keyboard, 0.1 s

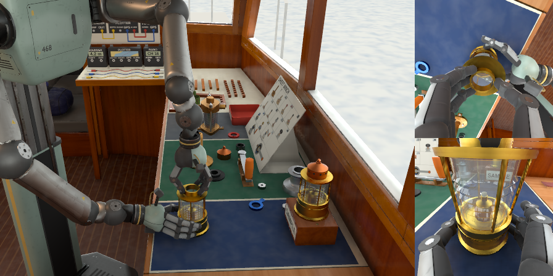R -52 777 986, 94 26 20, 23 -10 -97, 88, tips 0 -54 145, 23 74 147, 0 52 146, -23 49 146. L -45 661 988, 1 100 1, -96 1 -27, 41, tips 0 27 144, 23 -21 145, 0 -31 146, -23 -21 145. Base. Camera 810, 0 45 89, 100 0 0

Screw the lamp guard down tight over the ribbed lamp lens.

R> x15 L> q1 x13 thumb 0 8 2 index 0 -3 1 middle 0 -6 1 ring 0 -3 1
